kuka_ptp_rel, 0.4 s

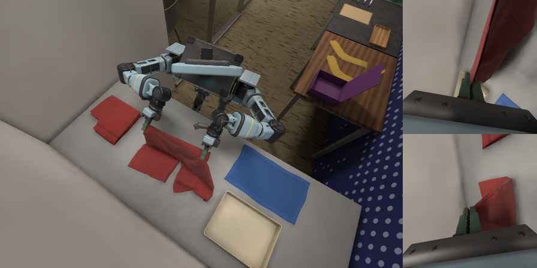R joints 142 27 -80 104 -119 103 -17, 603 -128 1048, 71 -18 -68, -69 -1 -72, 3. L joints 140 46 -75 111 65 -89 -29, 605 214 1058, 74 0 -67, -67 1 -74, 3. Torso joints 279. Base. Camera 870 302 1907, -40 -16 -90, -45 89 4

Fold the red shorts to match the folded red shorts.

R: PTP_REL {A1 1.71, A2 2.42, A3 -6.49, A4 7.96, A5 13.08, A6 -1.23, A7 8.53}
L: PTP_REL {A1 -3.47, A2 3.41, A3 -0.55, A4 8.08, A5 7.91, A6 -3.85, A7 5.16}
L: GRIP(1.2)
